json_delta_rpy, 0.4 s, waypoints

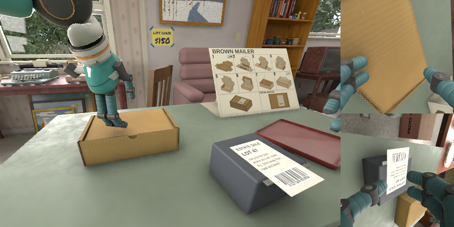R 325 -337 157, -4 72 -69, -19 67 71, 25, tips 0 -22 146, 12 21 146, -12 21 146. L 564 -4 118, 47 -24 -85, 75 -39 53, 73, tips 0 44 146, 12 -47 147, -12 -46 147. Base. Camera 193 -24 250, 89 -24 -39, -26 -97 0

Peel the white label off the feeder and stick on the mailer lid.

{"right": {"position": {"x": -37.3, "y": -8.8, "z": -25.3}, "rotation": {"roll": 18.5, "pitch": 7.5, "yaw": -15.7}, "grip": 0.21, "thumb": {"thumb_x": 0.0, "thumb_y": 0.3, "thumb_z": -0.1}, "index": {"index_x": 0.0, "index_y": 0.3, "index_z": 0.1}, "middle": {"middle_x": 0.0, "middle_y": 0.3, "middle_z": 0.1}}, "left": {"position": {"x": 26.9, "y": 38.7, "z": 47.6}, "rotation": {"roll": -0.1, "pitch": -0.1, "yaw": 0.0}, "grip": 0.56, "index": {"index_x": 0.0, "index_y": 4.1, "index_z": -0.6}, "middle": {"middle_x": 0.0, "middle_y": 3.0, "middle_z": 0.0}}, "base": {"forward": -0.1, "left": 0.1, "turn_left": 0.0}}
